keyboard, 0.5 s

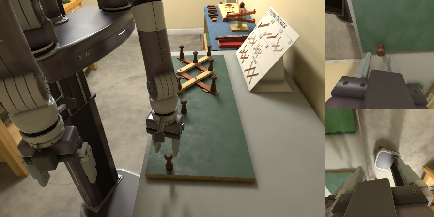R -230 406 301, 0 100 0, -100 0 -4, 94. L -22 518 468, -1 100 -1, 94 1 -33, 46. Base. Camera 633, -4 61 79, 100 7 0

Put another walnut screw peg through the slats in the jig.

L> d2 w1 i1 l1
